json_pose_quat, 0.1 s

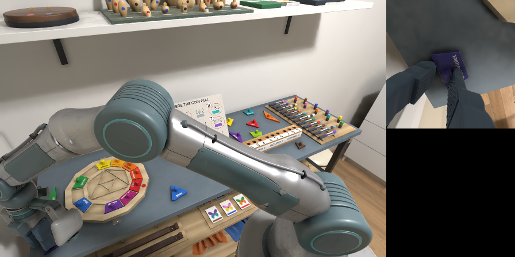R 571 413 842, -9 6 -99, -86 -50 5, 22. Base. Camera 68 364 1467, 53 -61 -59, -75 -66 1
{"arm": {"position": [0.571, 0.413, 0.842], "rotation": [0.005, -0.864, 0.500, 0.054], "gripper": 0.022}, "base": [0.000, 0.000, 0.000]}

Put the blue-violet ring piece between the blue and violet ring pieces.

{"arm": {"rotation": [0.006, -0.864, 0.500, 0.055], "gripper": 0.009}}
